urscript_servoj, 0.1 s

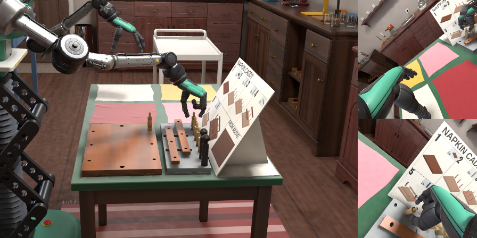R joints 53 11 -50 49 22 -53 35, 645 -108 844, 0 0 -100, 100 -1 0, 18, tips 15 23 124, 15 70 125, 6 43 74, -10 40 66, -22 39 59. L joints 7 34 -1 128 28 -90 21, 418 264 989, 1 0 -100, -100 0 -1, 96, tips 15 12 123, 21 -106 124, 4 -106 125, -13 -107 122, -28 -104 102. Torso joints 326. Base. Camera 385 -1682 1406, 12 93 -34, 99 -12 3
servoj([0.9318, 0.1835, -0.8728, 0.8611, 0.3851, -0.9287, 0.6111]) # right
rq_move(207) # right
set_thumb([0.015, 0.023, 0.124]) # right
set_index([0.015, 0.070, 0.125]) # right
set_middle([0.006, 0.043, 0.074]) # right
set_ring([-0.010, 0.040, 0.066]) # right
set_little([-0.022, 0.039, 0.059]) # right
servoj([0.1143, 0.5893, -0.0136, 2.2411, 0.4831, -1.5780, 0.3639]) # left
rq_move(0) # left
set_thumb([0.015, 0.012, 0.123]) # left
set_index([0.021, -0.106, 0.124]) # left
set_middle([0.004, -0.106, 0.125]) # left
set_ring([-0.013, -0.107, 0.122]) # left
set_little([-0.028, -0.104, 0.102]) # left
set_torso([0.326])
set_base([0.000, 0.000, 0.0000])

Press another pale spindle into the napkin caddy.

servoj([0.9252, 0.1591, -0.8767, 0.7975, 0.3728, -0.8738, 0.6096]) # right
set_thumb([0.015, 0.024, 0.124]) # right
set_index([0.015, 0.069, 0.125]) # right
set_little([-0.021, 0.039, 0.059]) # right
